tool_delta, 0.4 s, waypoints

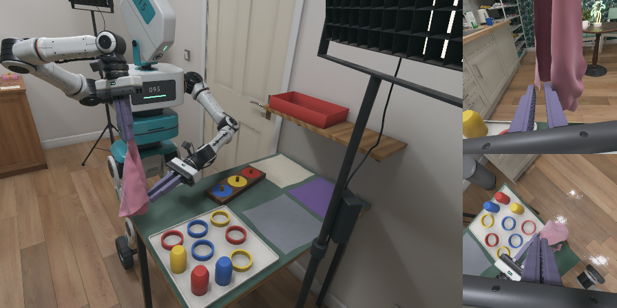R -280 352 714, 17 94 -29, -93 25 26, 2. L -227 570 709, -65 30 -70, -73 0 68, 17. Base. Camera 723, 4 48 88, 100 -8 0

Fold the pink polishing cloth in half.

R500500500500500500498 L499500520500500500500 B500500500
